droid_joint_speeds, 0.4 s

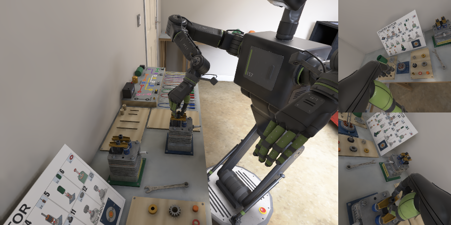R joints 107 33 -113 125 54 -68 92, 439 -66 178, 1 -1 -100, 98 18 1, 8, tips 14 31 124, 15 64 126, 7 44 67, -10 42 58, -22 41 54. L joints 54 71 -16 123 76 -102 37, 405 344 339, 0 0 -100, -100 0 0, 96, tips 15 12 123, 21 -106 124, 4 -106 125, -13 -107 122, -28 -104 102. Torso joints 445. Base. Camera 780 530 652, -36 -74 -56, -90 43 2

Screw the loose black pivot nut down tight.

[0.24, 0.26, -0.33, -0.25, 0.80, 1.27, -2.08, 0.92, 0.000, 0.000, 0.000, 0.000, 0.000, 0.000, -0.002, -0.002, 0.007, 0.000, -0.002, 0.009, -0.002, 0.000, 0.006, -0.01, 0.01, 0.00, 0.00, 0.00, 0.01, 0.00, 0.00, 0.000, 0.000, 0.000, 0.000, 0.000, 0.000, 0.000, 0.000, 0.000, 0.000, 0.000, 0.000, 0.000, 0.000, 0.000, 0.002, 0.000, 0.000, 0.000]
